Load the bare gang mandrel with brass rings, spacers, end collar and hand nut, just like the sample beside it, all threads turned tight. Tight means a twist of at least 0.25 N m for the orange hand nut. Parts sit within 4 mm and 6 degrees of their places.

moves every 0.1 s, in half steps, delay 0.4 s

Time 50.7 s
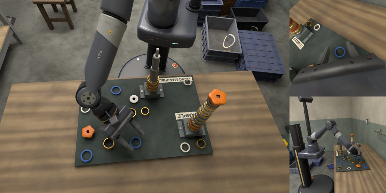C562 R500657289563564457443500418055e490558367

hold
R501500503
R501500503500500500475
hold
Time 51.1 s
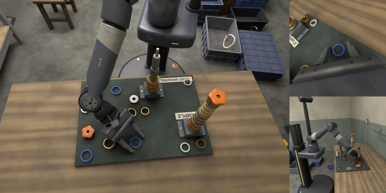C562 R500663289563564457443500418055e489562365

hold
hold
hold
hold
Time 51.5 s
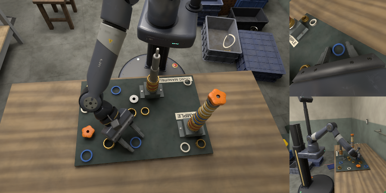C562 R500663289563564457443500418044e489562365

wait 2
R501488503
R501474506
R502450516
R501430527
R503416540
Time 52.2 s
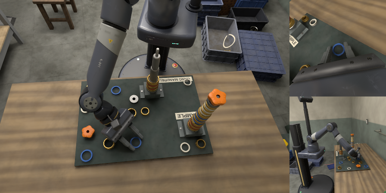C562 R500662290563564457443500418041e489561366

R505412551
R506410557
R507412559
R507414559500496500500
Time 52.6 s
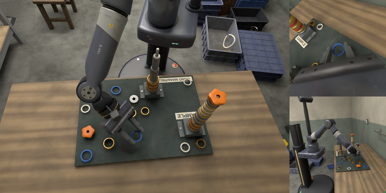C562 R501651294563564456443500418041e491553370

R507414562
R506416564500496500500
R507416567500494500500
R507418567501494498500
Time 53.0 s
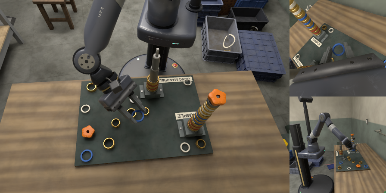C562 R502629307563564457444500417041e496533386

R507418569501494498500
R509422570500494500500
R511424574
R522434576501496498500
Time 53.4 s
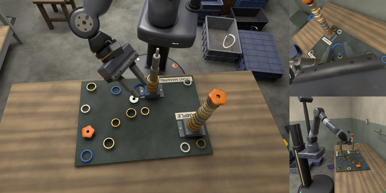C562 R503611321564564458446500416041e503521402

R533450574
R538478556
R539502532
R527512513
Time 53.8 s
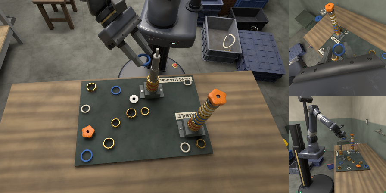C562 R506595337566564460448499414041e512514419

R513512502
R504508498
hold
hold
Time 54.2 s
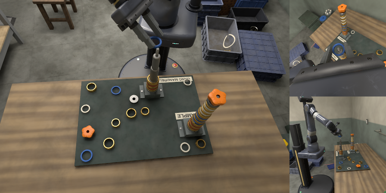C562 R514593345566564461449500414041e518511427

hold
R504516498
R507538497
R505560496
R502574497
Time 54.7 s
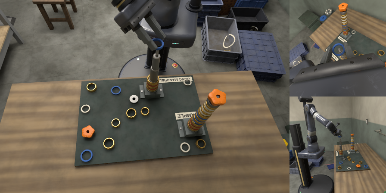C562 R515594345566564461449500414041e518512426

R500572500
R499564502
R501554503
R499544502
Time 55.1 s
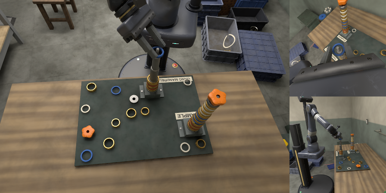C562 R516606344566564461449500414041e513513419

R499538502
R500536500
R500538500
R499538502
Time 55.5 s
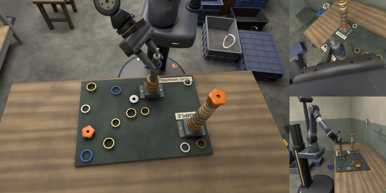C562 R516619344566564461449500414041e508516412

R499542502
R502542501
R502536501
R499528502
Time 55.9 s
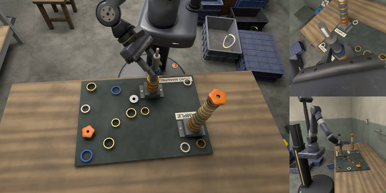C562 R516627344566564461449500414041e504519406

R499518502
R499510502502500501513
hold
R500500500
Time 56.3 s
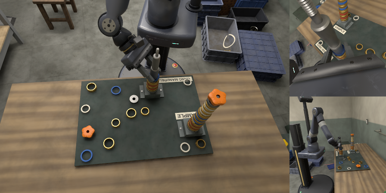C562 R516635344566564461449500414041e500523400

hold
hold
hold
R494496506
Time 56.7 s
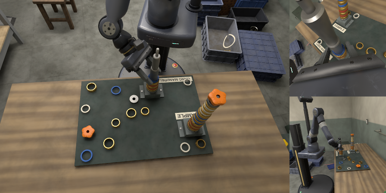C562 R516637344566564461449500414054e499524399

R482490510
R458484509
R440482501500502500500
R429492477500506500500
R429510448500510500500
